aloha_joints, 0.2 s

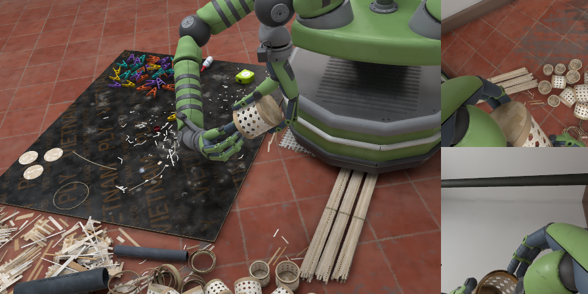R joints 65 94 61 80 38 60 -33, 659 -243 484, -15 79 59, 99 17 3, 58, tips 15 4 146, 23 77 143, 6 78 144. L joints -23 65 29 64 133 -75 -20, 648 -209 519, 14 -57 -81, 11 -81 58, 82, tips 15 7 147, 23 -89 144, 5 -90 145. Torso joints 16. Camera 1305 38 1101, -64 -34 -69, -37 92 -11
[-0.403, 1.130, 0.502, 1.120, 2.328, -1.305, -0.357, 0.69, 0.015, 0.007, 0.147, 0.023, -0.089, 0.144, 0.005, -0.090, 0.145, 1.126, 1.637, 1.068, 1.398, 0.664, 1.042, -0.572, 0.49, 0.015, 0.004, 0.146, 0.023, 0.077, 0.143, 0.006, 0.078, 0.144, 0.016]

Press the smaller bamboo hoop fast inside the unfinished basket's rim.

[-0.404, 1.129, 0.500, 1.120, 2.325, -1.303, -0.352, 0.57, 0.019, -0.024, 0.151, 0.022, -0.060, 0.140, 0.006, -0.072, 0.142, 1.125, 1.637, 1.066, 1.390, 0.662, 1.048, -0.569, 0.47, 0.015, 0.003, 0.145, 0.023, 0.076, 0.143, 0.007, 0.074, 0.143, 0.016]
